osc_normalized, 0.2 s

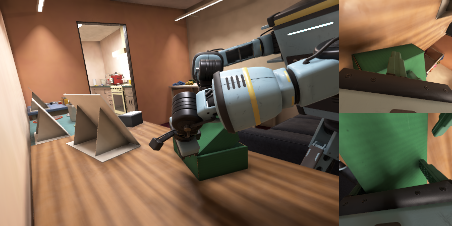R 519 -31 106, 13 2 -99, 99 8 13, 106. L 630 35 77, -4 -69 -73, 9 -73 68, 0. Base. Camera 748 593 321, -16 -97 -21, -98 19 -11

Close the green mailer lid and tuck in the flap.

[-0.016, 0.000, -0.002, -0.020, 0.171, -0.001, -0.89, 0.025, 0.175, 0.061, 0.000, 0.000, 0.000, 1.00, 0.000, 0.000, 0.000]
